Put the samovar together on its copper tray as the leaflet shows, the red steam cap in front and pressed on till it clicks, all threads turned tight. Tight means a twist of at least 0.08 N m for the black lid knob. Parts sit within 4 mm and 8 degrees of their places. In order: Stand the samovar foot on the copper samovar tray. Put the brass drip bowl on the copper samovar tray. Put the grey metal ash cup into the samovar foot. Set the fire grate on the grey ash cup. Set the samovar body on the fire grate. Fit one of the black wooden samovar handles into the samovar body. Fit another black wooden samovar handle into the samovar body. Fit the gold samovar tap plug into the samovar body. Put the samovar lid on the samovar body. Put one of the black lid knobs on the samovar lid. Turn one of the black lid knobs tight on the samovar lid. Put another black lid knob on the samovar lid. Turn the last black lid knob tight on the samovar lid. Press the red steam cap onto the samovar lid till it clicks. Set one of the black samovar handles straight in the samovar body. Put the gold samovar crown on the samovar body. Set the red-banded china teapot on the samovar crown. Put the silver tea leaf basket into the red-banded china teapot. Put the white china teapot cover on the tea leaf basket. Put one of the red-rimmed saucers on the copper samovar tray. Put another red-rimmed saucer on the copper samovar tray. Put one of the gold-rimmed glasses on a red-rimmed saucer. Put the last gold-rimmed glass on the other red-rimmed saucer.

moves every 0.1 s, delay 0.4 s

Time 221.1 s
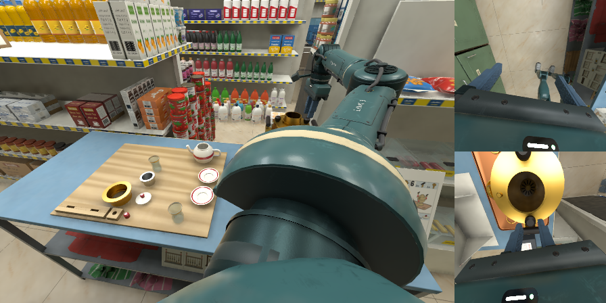C538 R584581413500600501503499600031e574531338 L363567195500600500546500589110e413506140 E437538

hold
R500500499500500500500
R501499500500500500488
hold
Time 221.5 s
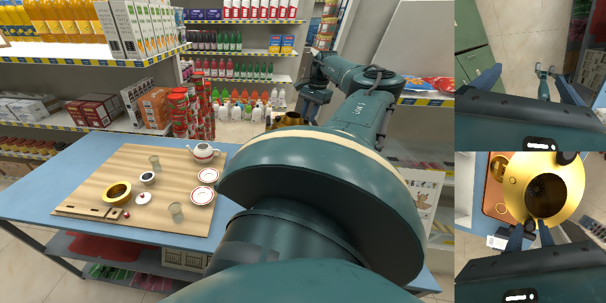C538 R584587413501600500452500588031e574533338 L363566195500600500546500589110e413506140 E437538

R500500500
hold
R500501500500504500500
R500502500500512500493
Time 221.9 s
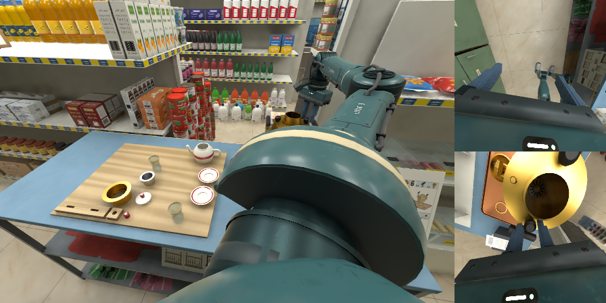C538 R584587413501600500452500588028e574534338 L363566195500600500546500589110e413506140 E437538

R499502500500526501504
R499502500500541501500
R500502500500552501500
R500502500500556500500
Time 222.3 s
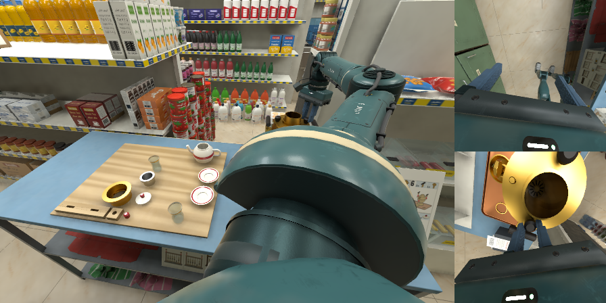C538 R584587413501600501456500590024e574534338 L363567195500600500546500589110e413506140 E437538

R500502500500556500500e501502500
R500502500500556500500
R499502500500555501500
R499502500500555501500
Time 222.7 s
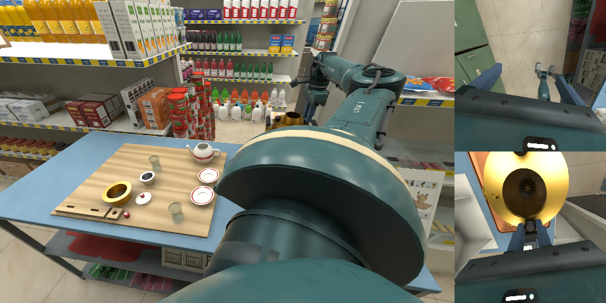C538 R584587413500600501515499599024e574533338 L363567195500600500546500589110e413506140 E437538

R500502500500555501500
R500502500500556501500
R500502500499555500500
R500502501499555500500e498501500
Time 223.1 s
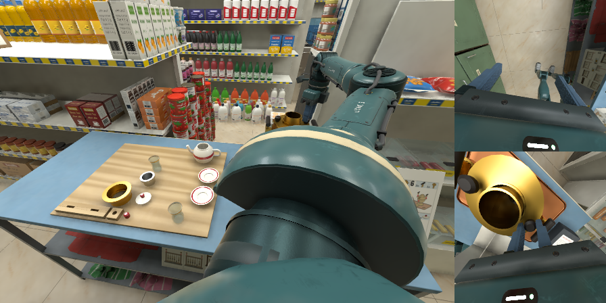C538 R584587413500600501582499558024e574532338 L363567195500600500546500589110e413506140 E437538

R500502501500556500500
R500502501500557501500
R500502500500556501500
R500502500500556500500
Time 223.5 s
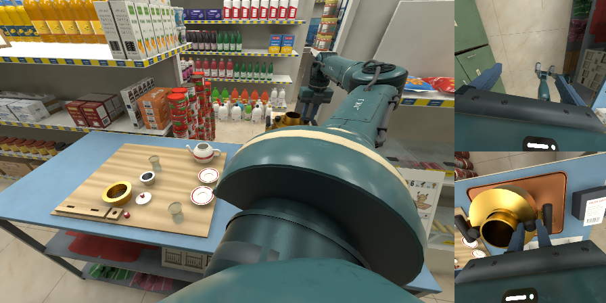C538 R584587413500600501598500482024e574531338 L363567195500600500546500589110e413506140 E437538

R500502501500555500500e499498500
R500502501500555500500
R500502500500544500500
R500502500500523500500
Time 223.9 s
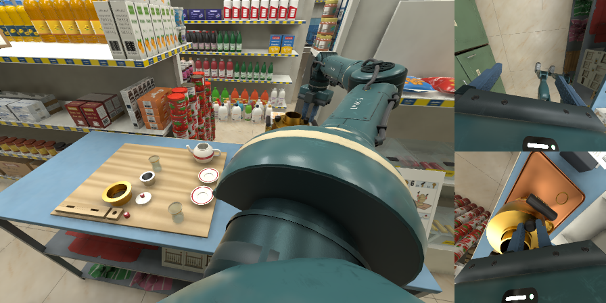C538 R584587413500600501554501416024e574530338 L363567195500600500546500589110e413506140 E437538

hold
hold
R500502501500500500510
R500502500500500500507
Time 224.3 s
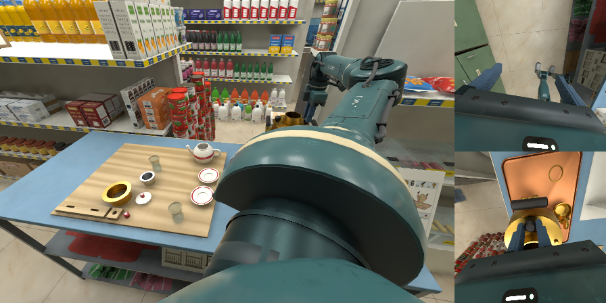C538 R584587413501600501490501401024e573529338 L363566195500600500546500589110e413506140 E437538

R500501500
hold
R500497500500499500500
R500489500500492500500
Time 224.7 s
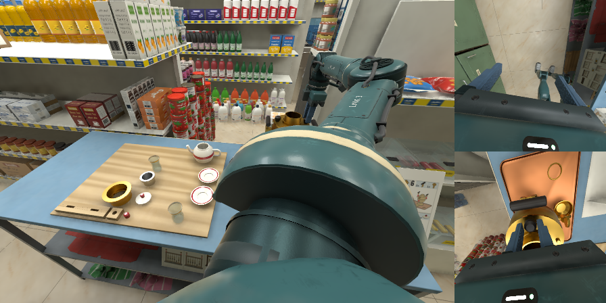C538 R584587413501600501488501401032e573529338 L363566195500600500546500589110e413506140 E437538

R500480500500482500500
R500483499500467500500e501500500
R500494499500455499500
R500500501500449499500
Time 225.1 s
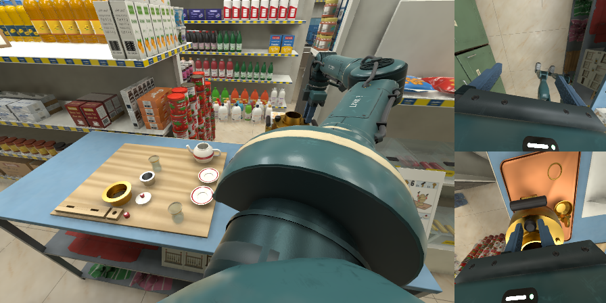C538 R584586413501600501489501401031e573529338 L363566195500600500546500589110e413506140 E437538

R501501501499449499500
R500500500499449500500
R500500500500448500500
R500500500500448500500
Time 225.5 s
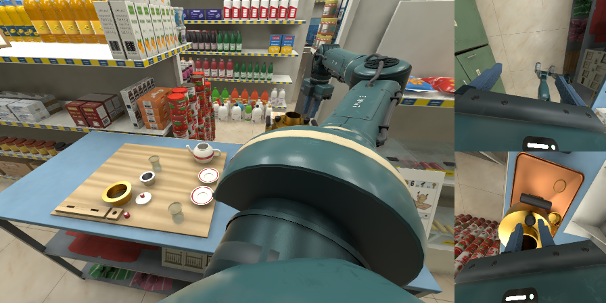C538 R584581413501600501532501405031e574528338 L363567195500600500546500589110e413506140 E437538

R500500500500448499500e502505498
R499500500500448499500
R499500500500447499500
R501500500499448499500
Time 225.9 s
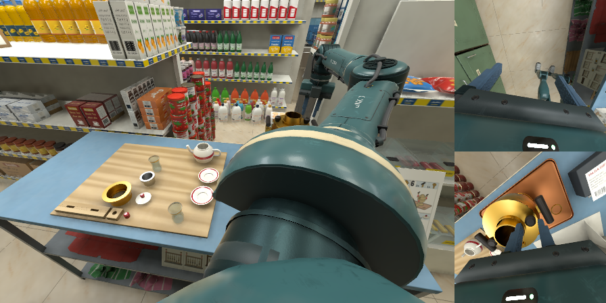C538 R584581413500600501592500461031e573529338 L363567195500600500546500589110e413506140 E437538

R501500500499448500500
R500500500500448500500
R499500500500448500500
R500500500500448499500
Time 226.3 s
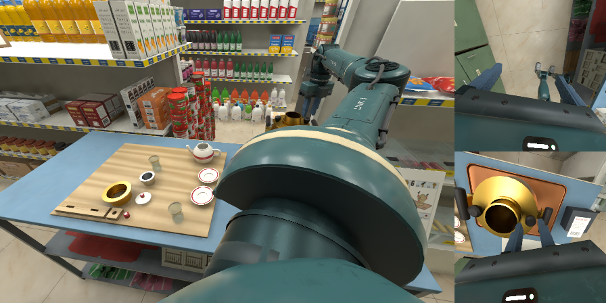C538 R584581413501600501594498535031e574530338 L363566195500600500546500589110e413506140 E437538

R500500500500449499500e502505500
R500500500500448499500
R500502500499450500500
R500511500499460500500
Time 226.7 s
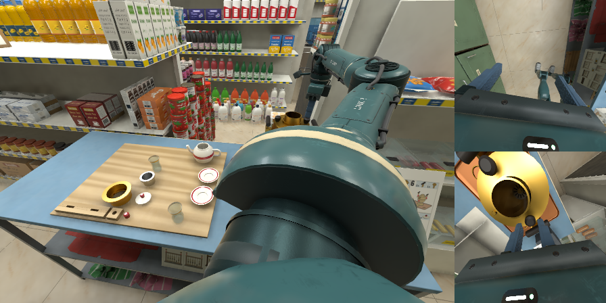C538 R584581413501600501544499590031e574530338 L363566195500600500546500589110e413506140 E437538

R500519501500474500500
R500516501500486500500
R500506500
hold
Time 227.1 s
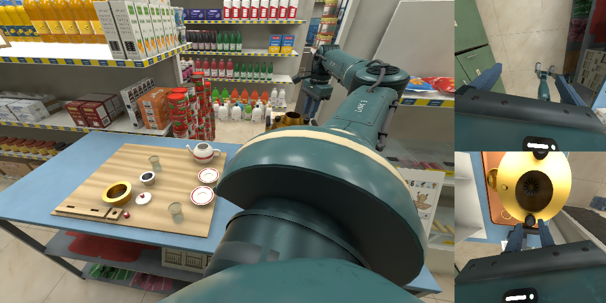C538 R584582413501600501473499596031e574531338 L363567195500600500546500589110e413506140 E437538

R500499499500501500487
R500500500
hold
hold
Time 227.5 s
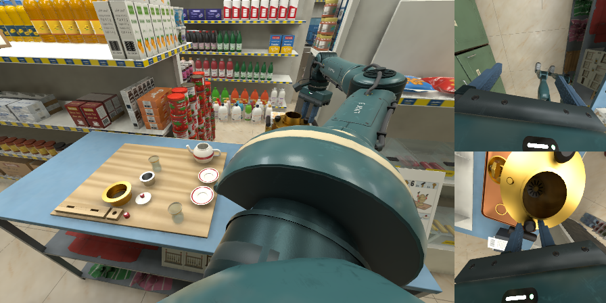C538 R584587413500600501456499590031e574533338 L363567195500600500546500589110e413506140 E437538

R500500500500501500500
R500501500500508500492
R500502500500518500500
R500502500500533500500
R500502501500546500500
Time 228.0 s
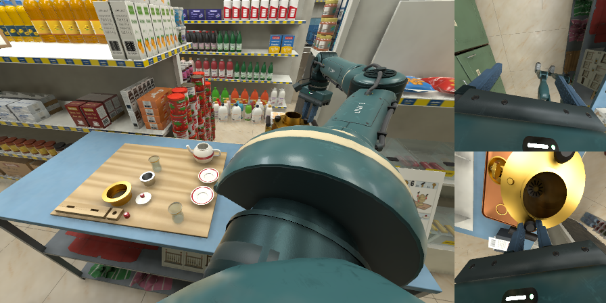C538 R584587413500600501457499590024e575533338 L363567195500600500546500589110e413506140 E437538

R500502501500553500500e499501499
R500502500501555501500
R500502500501555501500
R500502500500555501500
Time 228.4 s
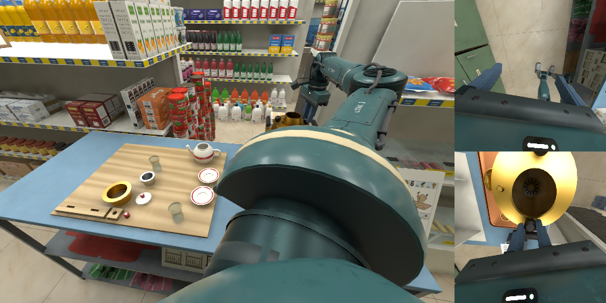C538 R584587413501600501490499600024e574532338 L363567195500600500546500589110e413506140 E437538

R500502500500555500500
R500502500500554500500e500501500
R500502500500554500500
R500502500500555501500
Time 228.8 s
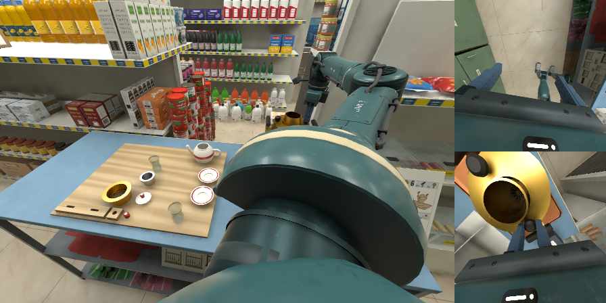C538 R584587413501600501564499577024e574532338 L363566195500600500546500589110e413506140 E437538

R500502500500555501500
R500502500500555500500
R500502500500555500500
R500502501500554500500e499500500
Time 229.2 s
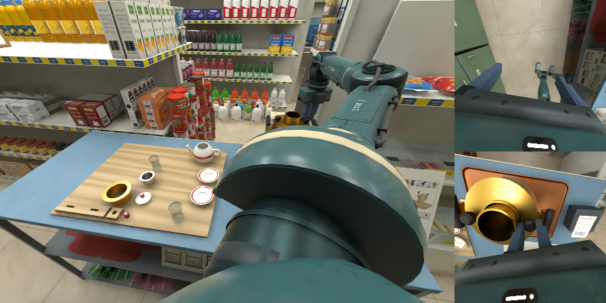C538 R584587413501600501599499510024e574531338 L363566195500600500546500589110e413506140 E437538

R500502501500554501500
R500502500501554501500
R500502500501554500500
R500502500500551501500
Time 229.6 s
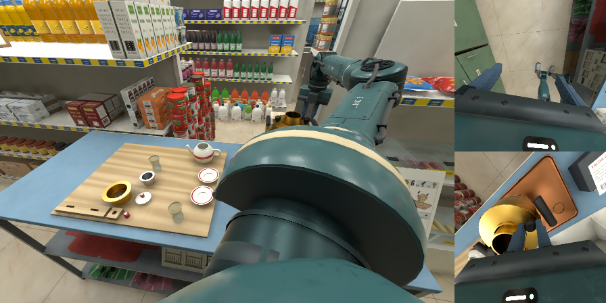C538 R584587413501600501577500436024e574529338 L363566195500600500546500589110e414506140 E437538

R500502501500533501500
hold
hold
hold
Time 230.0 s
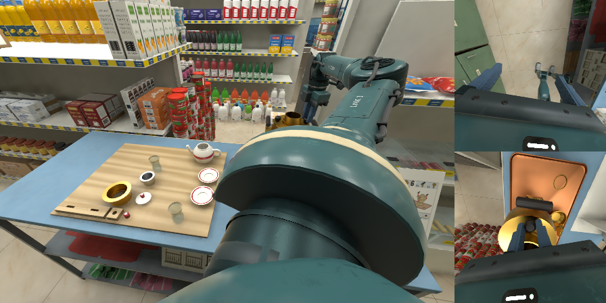C538 R584587413501600501519501402024e574529338 L363567195500600500546500589110e413506140 E437538

R500502500500503500500
R500502500500508500500
R500502500500512500500
R500503501500513500500
R500503501500513500500
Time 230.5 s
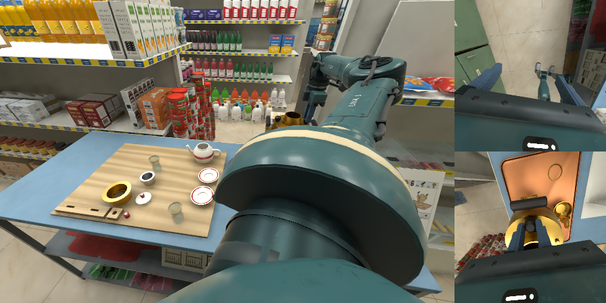C538 R584587413501600501490501400024e573528338 L363567195500600500546500589110e413506140 E437538

R500503501500513500500
R500502500500513500500
R500503500500513500500
R500503500500513500500
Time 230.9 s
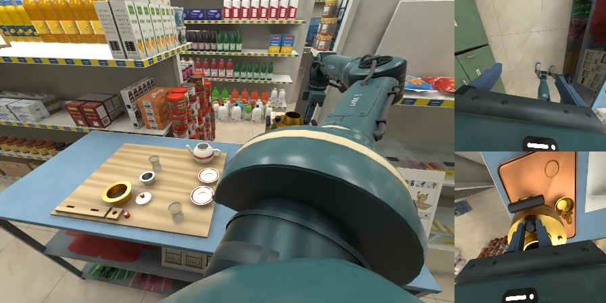C538 R584587413501600501476501403024e573528338 L363567195500600500546500589110e413506140 E437538

R500502501500513500500
R500503500500513501500
R500503500500513501500
R500503500500511500500
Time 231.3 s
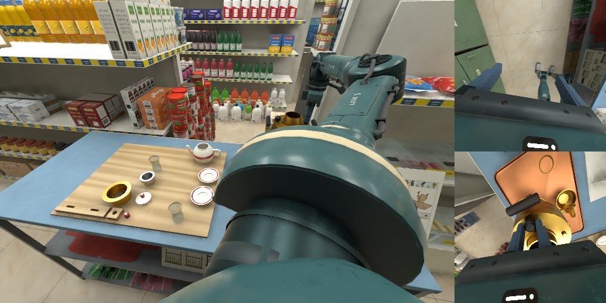C538 R584587413501600501458501409024e573527338 L363567195500600500546500589110e413506140 E437538

hold
hold
hold
hold
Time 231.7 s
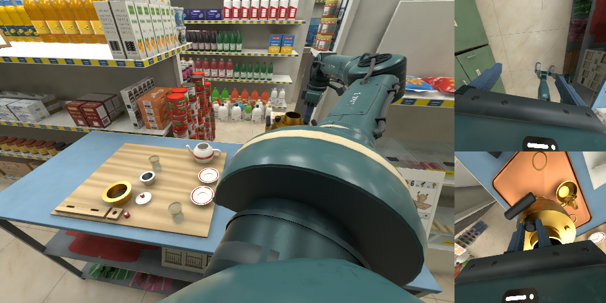C538 R584587413500600501442501418024e573527338 L363567195500600500546500589110e413506140 E437538

hold
hold
R500503501
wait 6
R500503501500502500500
R500503501500505500500
R500503501500508500500
R500504501500509500500
R500503501500507500500
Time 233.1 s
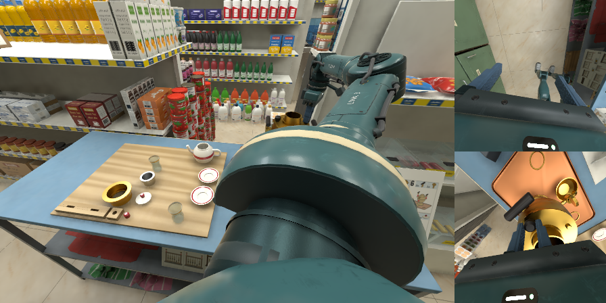C538 R584587413501600501438501421024e573527338 L363567195500600500546500589110e413506140 E437538

hold
hold
hold
hold
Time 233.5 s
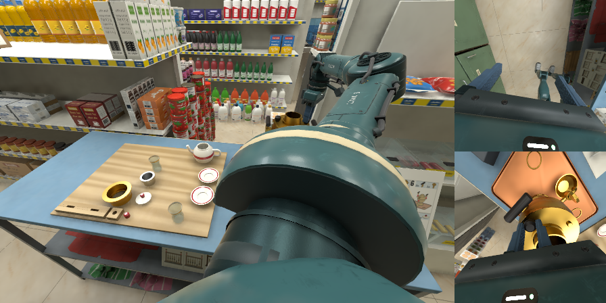C538 R584587413501600501431501427024e572526338 L363567195500600500546500589110e414506140 E437538

hold
R500501501500500500510
R500501501500500500507
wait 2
R500497500
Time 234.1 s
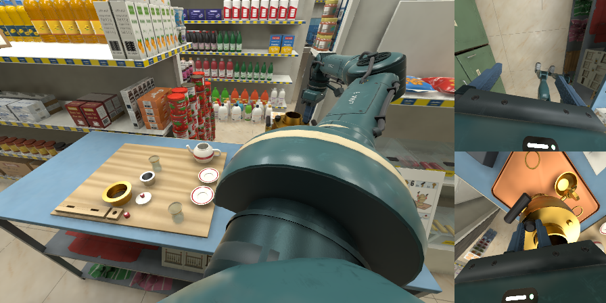C538 R584587413501600501429501429024e572526338 L363567195500600500546500589110e414506140 E437538

R500494501
R501488501
R500482500
R496474497500497500500
